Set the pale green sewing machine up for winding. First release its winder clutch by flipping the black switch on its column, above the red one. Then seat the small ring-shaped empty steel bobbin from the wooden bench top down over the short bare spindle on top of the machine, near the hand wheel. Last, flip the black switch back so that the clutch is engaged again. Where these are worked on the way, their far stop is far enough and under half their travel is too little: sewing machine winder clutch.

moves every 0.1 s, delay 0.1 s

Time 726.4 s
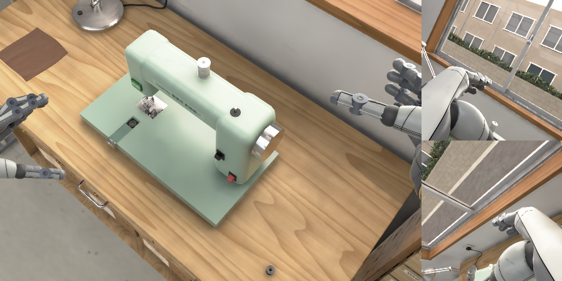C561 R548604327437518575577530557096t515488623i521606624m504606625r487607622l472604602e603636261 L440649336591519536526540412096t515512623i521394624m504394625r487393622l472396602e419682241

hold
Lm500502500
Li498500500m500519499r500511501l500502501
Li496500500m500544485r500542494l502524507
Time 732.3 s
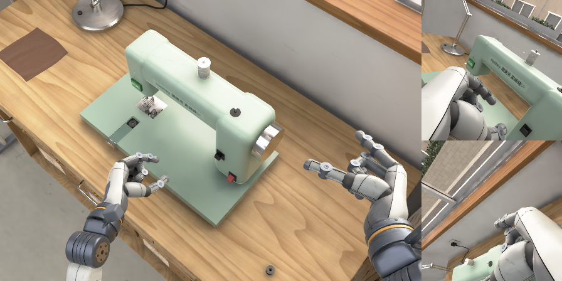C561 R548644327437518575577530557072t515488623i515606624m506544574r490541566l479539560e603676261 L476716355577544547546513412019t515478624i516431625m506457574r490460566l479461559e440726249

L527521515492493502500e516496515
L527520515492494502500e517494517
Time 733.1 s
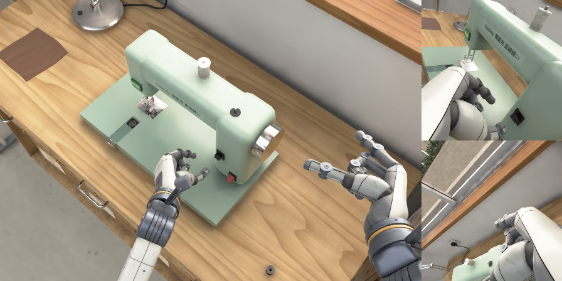C561 R548644327437518575577530557072t515488623i515606624m506544574r490541566l479539560e603676261 L495730365566557548559500419018t515476624i515430625m506456575r490460566l479461559e450722262

hold
hold
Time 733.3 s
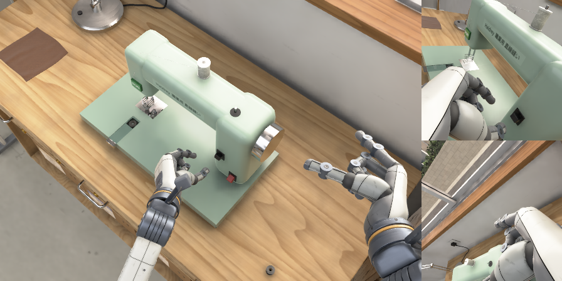C561 R548644327437518575577530557072t515488623i515606624m506544574r490541566l479539560e603676261 L495730365566557548559500419018t515476624i515430625m506456575r490460566l479461559e450722262

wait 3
L511501500e503498502
L522503501e506496506
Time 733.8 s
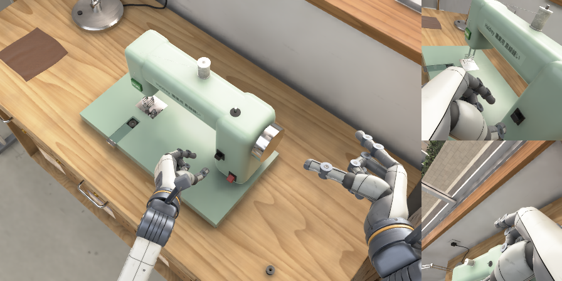C561 R548644327437518575577530557072t515488623i515606624m506544574r490541566l479539560e603676261 L495730365566557548559500419018t515476624i515430625m506457575r490460566l479461559e450722262

L529504504e507492512
L529505507e507490515
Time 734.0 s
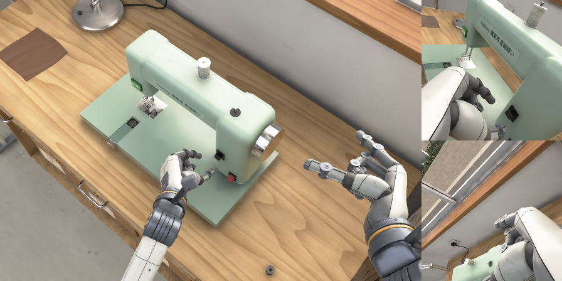C561 R548644327437518575577530557072t515488623i515606624m506544574r490541566l479539560e603676261 L499731365566557548559500419018t515476624i515430625m506456575r490460566l479461559e452721263

L520508506e504492512
L507511504e499496506
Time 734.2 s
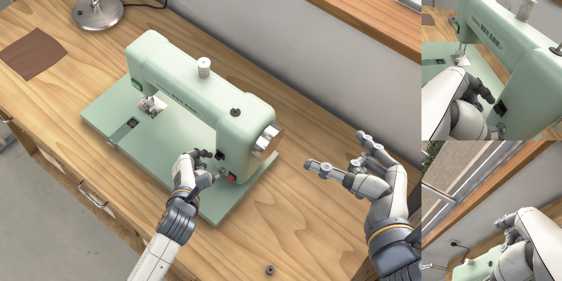C561 R548644327437518575577530557072t515488623i515606624m506544574r490541566l479539560e603676260 L506732366566557548559500419018t515476624i515430625m506456575r490460566l479461559e453719266

L501511502e497498502
L501510500e497499501
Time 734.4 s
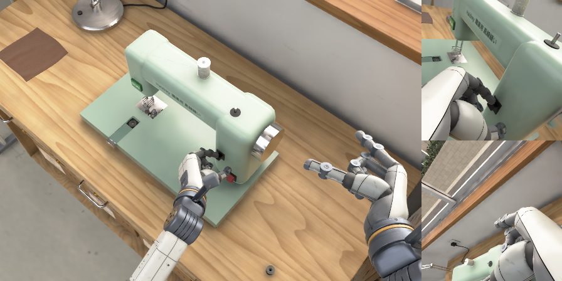C561 R548644327437518575577530557072t515488623i515606624m506544574r490541566l479539560e603676261 L508734367566557548559500419018t515476624i515430625m506456575r490460566l479461559e453718268

L501510500e498500501
Li500498501
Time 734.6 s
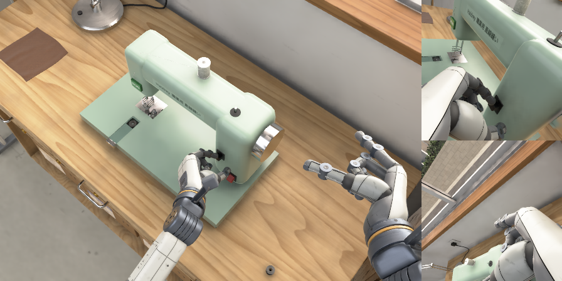C561 R548643326437518575577530557072t515488623i515606624m506544574r490541566l479539560e603676260 L507735367566557549559501419018t515476624i515431625m506457575r490460566l479461559e452718268

hold
hold
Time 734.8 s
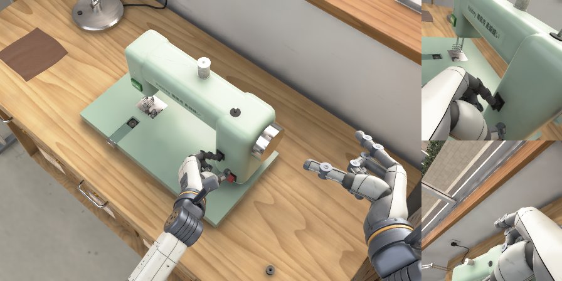C561 R548644327437518575577530557072t515488623i515606624m506544574r490541566l479539560e603676261 L507737367566557548559500419018t515476624i515431625m506457575r490460566l479461559e452718268

R500510503499497497500t500505501i500495501 L497498496
R499522506499494494500t500512501i500489501 L493494492i499498501
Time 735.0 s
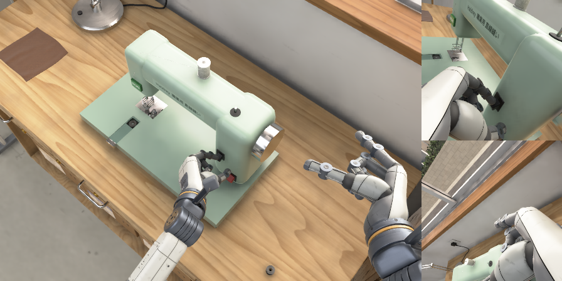C561 R548643326437518575577530557072t515488623i515606624m506544574r490541566l479539560e603676261 L508737367566557548559500419018t515476624i515430625m506457575r490460566l479461559e452718268

R499534508499491490500t500513501i500486501 L489493487i500499500
R499540509498489488500t500513500i500487500 L487497484i500501500
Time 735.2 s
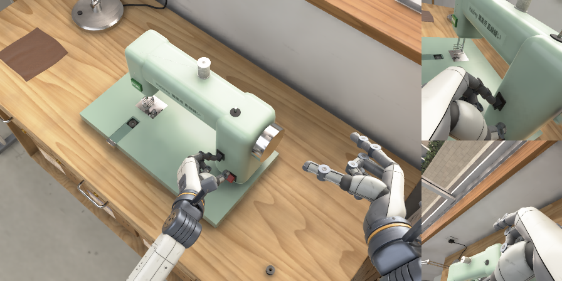C561 R548648328434522572575527560063t515493624i515599625m506544574r490541566l479539560e603679258 L506736366566558548559500419019t515476624i515429626m506457575r490460566l479461559e451719267

R499545510498487487500t500512500i500487500 L488499486
R499547509498487487500t500513500i500487500 L491500490
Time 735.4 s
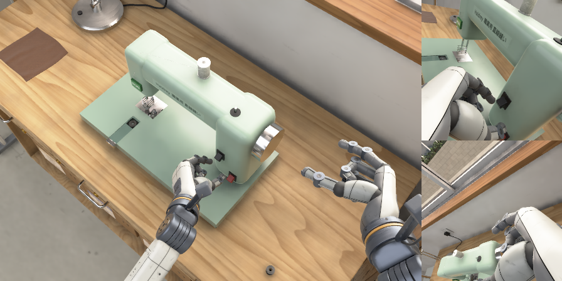C561 R547654329432526568573523564052t515500624i515592625m506544574r490541566l479539560e602687255 L504735363566558548559500419019t515476624i515429626m506457575r490460566l479461559e448720264

R499547507498488486500t500513500i500487500e490526481 L496500494
R498546505497487486500t500511500i500489500
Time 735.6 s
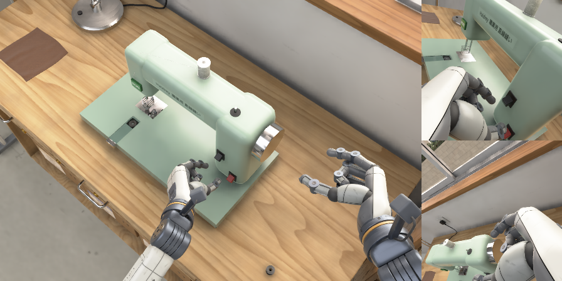C561 R547667331428536559567516573038t515510624i515582625m506544574r490541566l479539560e600695251 L501735360566558548559500419018t515476624i515430626m506457575r490460566l479461559e445721262

R498547504497487486500t500509500i500496500
R498546502498487486500t500501500i500496500
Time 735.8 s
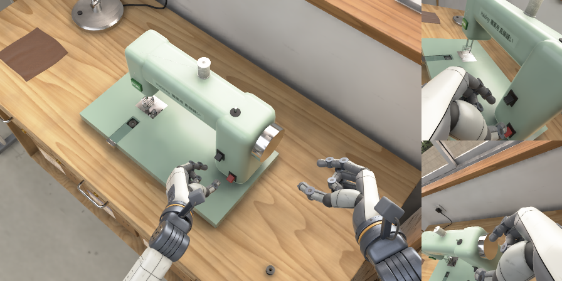C561 R546675332427543553563511577029t515516624i516576625m506543574r490541566l479539560e598699247 L501735359566557548559500419018t515476624i515430626m506457575r490460566l479461559e445722262

R498546500498487486500t500502500
R499545498498488487500t500502500i500497500
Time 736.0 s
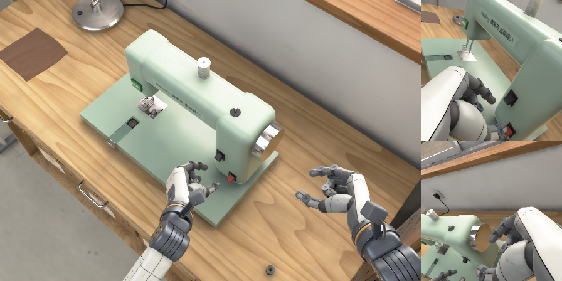C561 R546686333427551545556507583022t515521624i516573625m506543574r490541566l479539560e598701243 L501735359566557548559500419018t515476624i515430626m506457575r490460566l479461559e445722262

R499547496498487487500t501514497i501487497m500500498r500500498l500500498
R498547494498487486500t500505499i500495499m501500500r500500499l500500499
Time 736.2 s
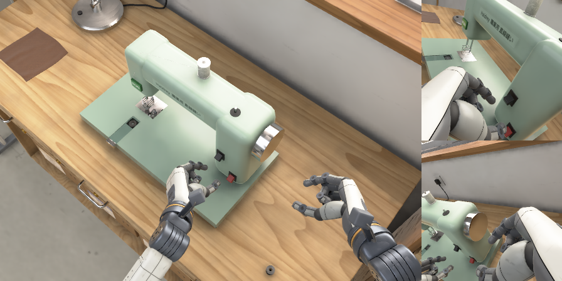C561 R546698332429561535546502589021t515521624i516571625m506543574r490541566l479539560e598701239 L501735359566557548559500419018t515476624i515430626m506457575r490460566l479461559e445722262

R498546493497487486500t500499501i499503501m500500501r500499500
R498545491497487486500r500500501l500500501
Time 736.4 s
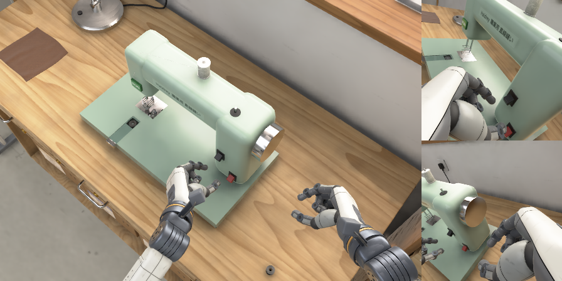C561 R546706331431567529539500592011t516528623i516564624m506543573r490541565l479539559e598700237 L501735359566557548559500419018t515476624i515430626m506457575r490460566l479461559e445722262

R499546489498487486500e501499495
R499547488498487486500t500499500
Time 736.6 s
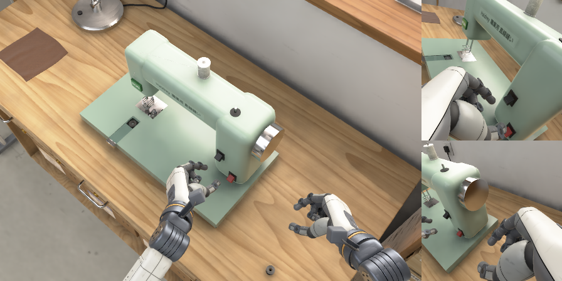C561 R545719329438576519528498596017t515525625i515569626m506543574r490540566l479539559e599699236 L501735359566557548559500419018t515476624i515430626m506457575r490460566l479461559e445722262

R498546486498488487500
R498546484498488487500
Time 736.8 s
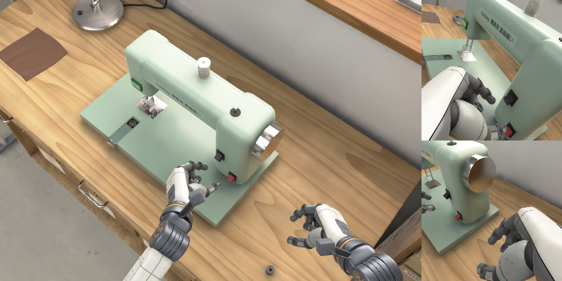C561 R545727326443581514520497598018t515524625i515570626m506543574r490540566l479539559e599699235 L501735359566558548559500419018t515476624i515430626m506457575r490460566l479461559e445722262

R498544483498488487500
R499542483498488487500
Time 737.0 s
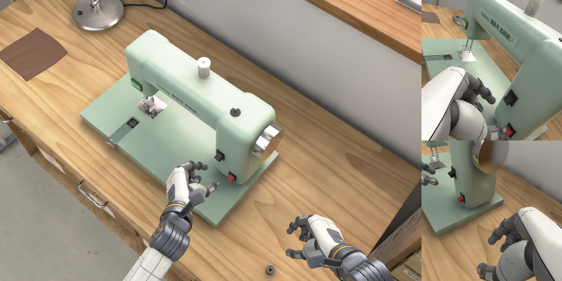C561 R545740322452587507509497600018t515524625i515570626m506543574r490540566l479539560e599699235 L501735359566557548559500419018t515476624i515430626m506457575r490460566l479461559e445722262

R499533486498491490500
R499523491499494494500
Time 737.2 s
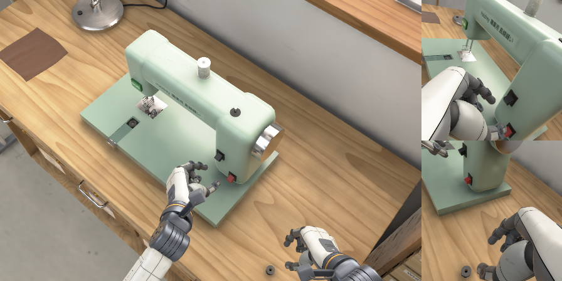C561 R545749318460592501499498600018t515524625i515570626m506543574r490540566l479539560e599699235 L501735359566557548559500419018t515476624i515430626m506457575r490460566l479461559e445722262

R499510496500497497500
R500503498
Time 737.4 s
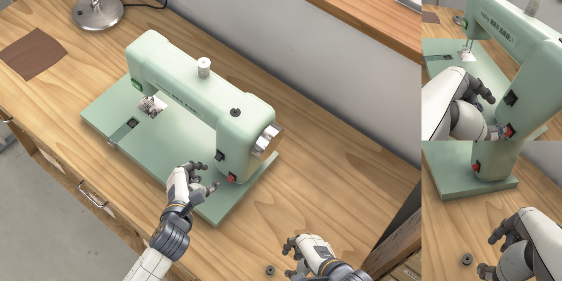C561 R545753316464593499495500600018t515524625i515570626m506543574r490540566l479539560e598700235 L501735359566557548559500419018t515476624i515430626m506457575r490460566l479461559e445722262

hold
hold
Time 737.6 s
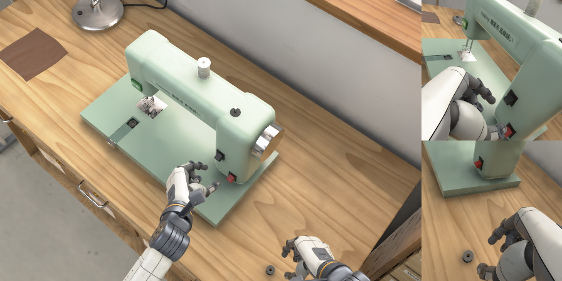C561 R545755316466594498494499600018t515524625i515570626m506543574r490540566l479539560e598700234 L501735359566557548559500419018t515476624i515430626m506457575r490460566l479461559e445722262

R495510502
R490521503
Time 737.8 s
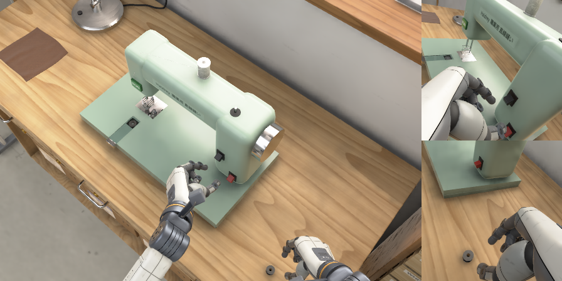C561 R545755316466594498494499600018t515524625i515570626m506543574r490540566l479539560e598700234 L501735359566557548559500419018t515476624i515430626m506457575r490460566l479461559e445722262

R486526503
R486527502e481522501
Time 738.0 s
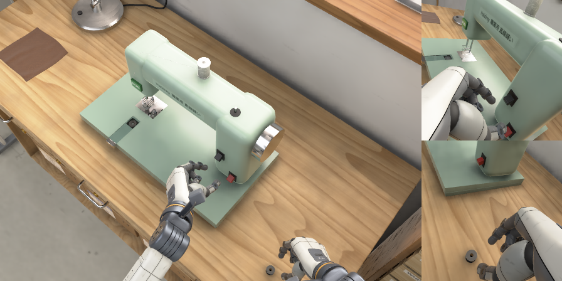C561 R544758316466594498494500600018t515524625i515570626m506543574r490540566l479539560e596704235 L501735359566557548559500419018t515476624i515430626m506457575r490460566l479461559e445722262

R489524501e483518500
R493517500e489511500
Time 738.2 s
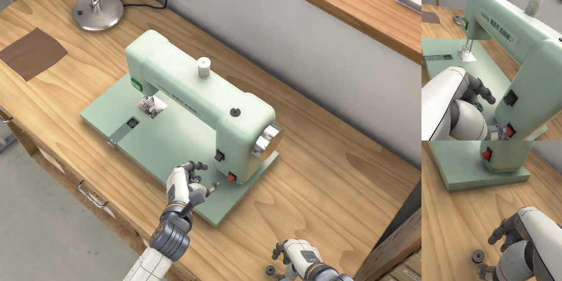C561 R540765317466594498494500600018t515524625i515570626m506543574r490540566l479539560e592708235 L501735359566558548559500419018t515476624i515430626m506457575r490460566l479461559e445722262

R497508500500500500500e495505500
hold
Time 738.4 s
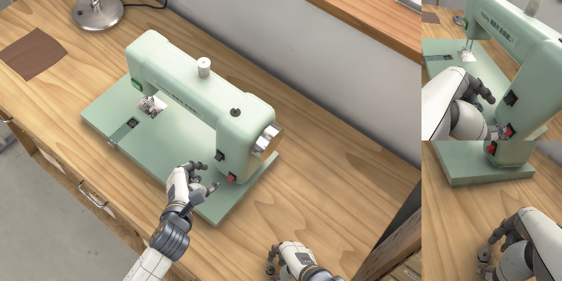C561 R538769317466594498494500600018t515524625i515570626m506543574r490540566l479539560e589711235 L501735359566557548559500419018t515476624i515430626m506457575r490460566l479461559e445722262

hold
Rt500506500i500494500
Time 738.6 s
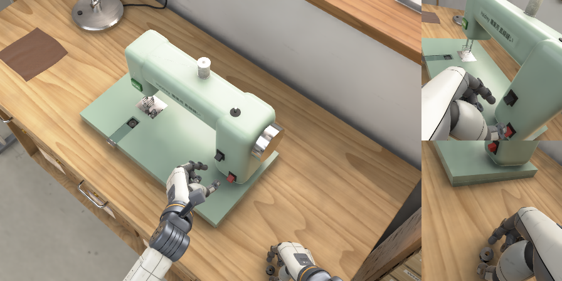C561 R538770317466594498494500600018t515524625i515570626m506543574r490540566l479539560e589711235 L501735359566557548559500419018t515476624i515430626m506457575r490460566l479461559e445722262

hold
Rt500506500i500493500
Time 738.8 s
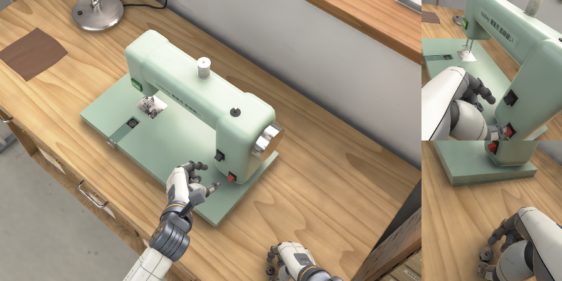C561 R538770317466594498494500600014t515526625i515568626m506543574r490540566l479539560e589711235 L501735359566557548559500419018t515476624i515430626m506457575r490460566l479461559e445722262

Rt500505500i500493500
Rt500504500i501493500
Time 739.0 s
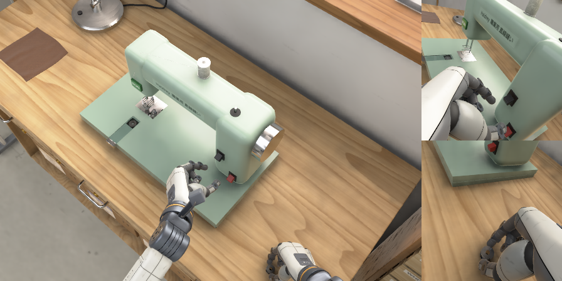C561 R538770317466594498494500600009t515530625i515564626m506543574r490540566l479539560e589711235 L501735359566557548559500419018t515476624i515430626m506457575r490460566l479461559e445722262

hold
Rt500505498i501494498m500500499r500500499
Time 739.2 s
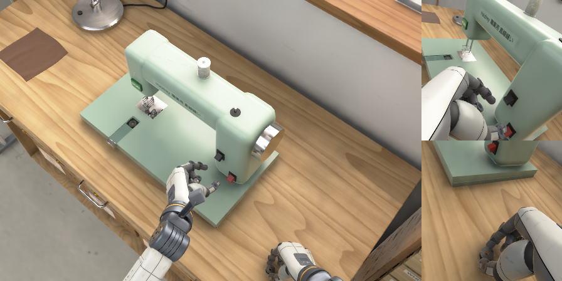C561 R538770317466594498494500600007t515530625i516562627m506543574r490540566l479539560e589711235 L501735359566557548559500419018t515476624i515430626m506457575r490460566l479461559e445722262

Rt501510497i501491496m500500497r500500497l500500498
Rt501508497i501492497l501500497
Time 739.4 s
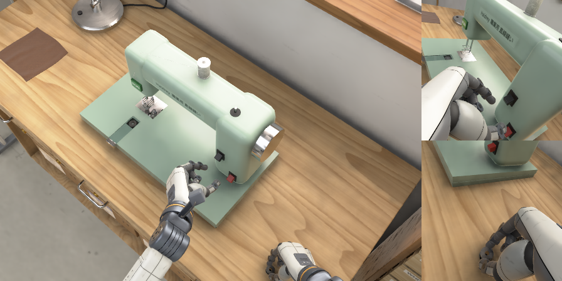C561 R538770317466594498494500600006t515530625i516561626m506543574r490540566l479539560e589711235 L501735359566557548559500419018t515476624i515430626m506457575r490460566l479461559e445722262

Rt500505499i500496499m500500497r500500497
Rm500500497r500500497l501500497
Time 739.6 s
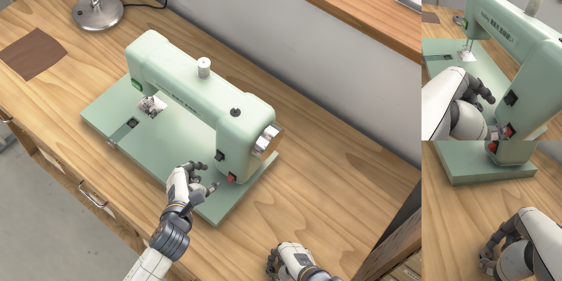C561 R538770317466594498494500600006t515531624i516561626m506544572r490540564l479539558e589711235 L501735359566557548559500419018t515476624i515430626m506457575r490460566l479461559e445722262

Rm500500497
Rt501505499m500500497r500501498l500501499
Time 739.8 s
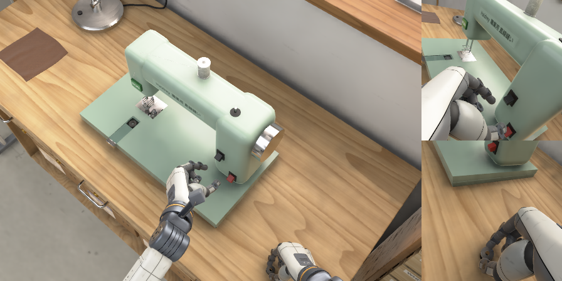C561 R538770317466594498494500600007t515531624i516561626m506544570r490540562l479539556e589711235 L501735359566557548559500419018t515476624i515430626m506457575r490460566l479461559e445722262

R500498500
R500488501
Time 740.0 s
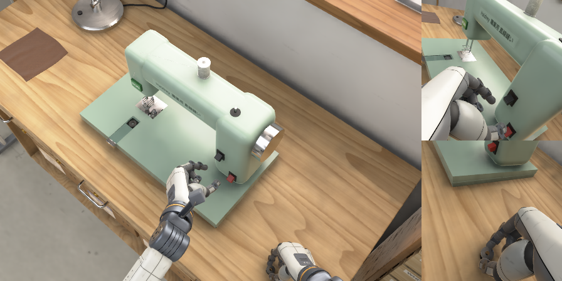C561 R538770317466594498494500600007t515531625i515561626m506544569r490540561l479539555e589711235 L501735359566557548559500419018t515476624i515430626m506457575r490460566l479461559e445722262

R500476503
R499463509500501500500
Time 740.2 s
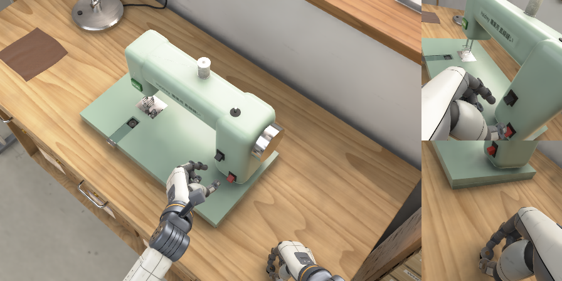C561 R538767317466594498494500600007t515531625i515561626m506544568r490541560l479540555e589711235 L501735359566557548559500419018t515476624i515430626m506457575r490460566l479461559e445722262

R497455515
R496452519500502500500t501506498i501494498l500500499e503495521
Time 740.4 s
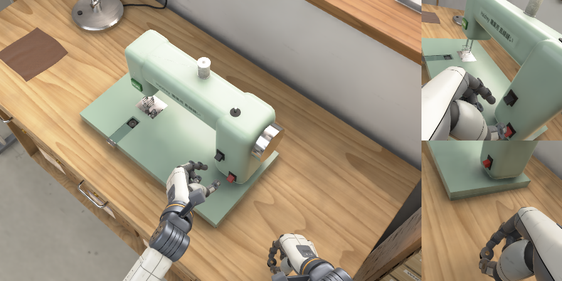C561 R538760319466594498494500600007t515531625i515561626m506544568r490541560l479540555e591709237 L501735359566557548559500419018t515476624i515430626m506457575r490460566l479461559e445722262

R496449521500502500500e500496526
R495448522500502500500t501507498e498495530
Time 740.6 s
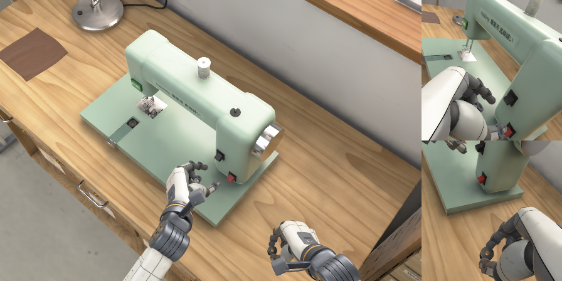C561 R537747324466594499496500600006t515531624i516561626m506544568r490541560l479540555e592708241 L501735359566557548559500419018t515476624i515430626m506457575r490460566l479461559e445722262

R495449523500502500500t501506499e496493534
R495452524500502500500t501505499i500495499e493493537
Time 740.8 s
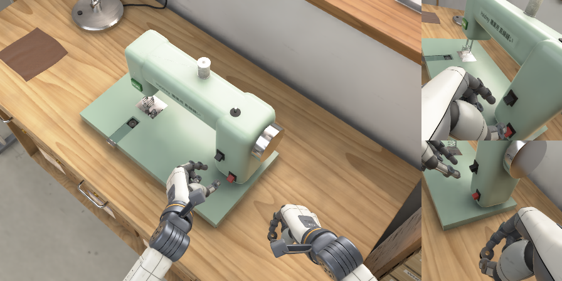C561 R536739327466594500497500600006t515531624i516561626m506544568r490541560l479540554e592707248 L501735359566557548559500419018t515476624i515430626m506457575r490460566l479461559e445722262

R495453525500502500500e490492539
R495452528500503500500e487490542
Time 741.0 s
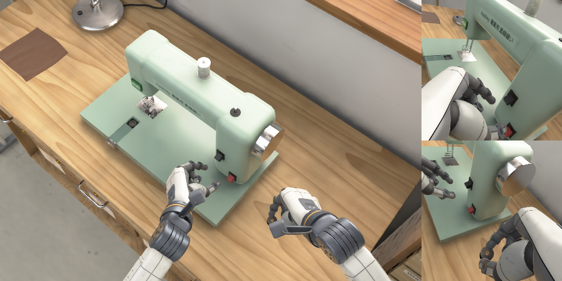C561 R535728332466594500499500600007t515531624i516561626m506544568r490541560l479540554e591705255 L501735359566557548559500419018t515476624i515430626m506457575r490460566l479461559e445722262

R494454529500503500500e484487542
R494456531500503500500e481484542
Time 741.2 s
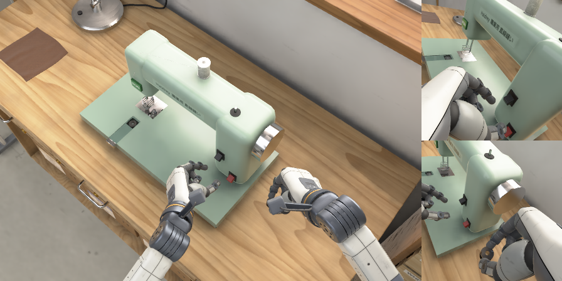C561 R534718338466594501501500600007t515531624i515561626m506544568r490541560l479540554e588703265 L501735359566557548559500419018t515476624i515430626m506457575r490460566l479461559e445722262

R493458535500503500500e478480541
R492463539500504500500e475478539
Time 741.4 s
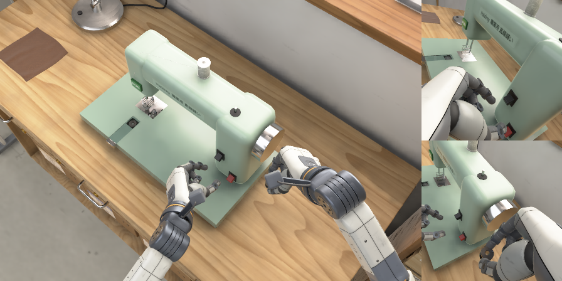C561 R533706347466594501504500600007t515531624i515561626m506544568r490541560l479540554e584699274 L501735359566557548559500419018t515476624i515430626m506457575r490460566l479461559e445722262

R491467543501504500500e473476537
R491478547501505500500e471477532
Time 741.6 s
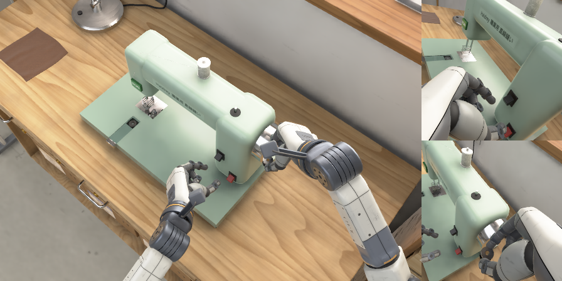C561 R531698355466594502507501600007t515531624i515561626m506544568r490541560l479540554e579694283 L501735359566557548559500419018t515476624i515430626m506457575r490460566l479461559e445721262

R490488551501505500500t501507498i501493498e468478528
R489500549501504500500t501508498m500500499r499501499l500501499
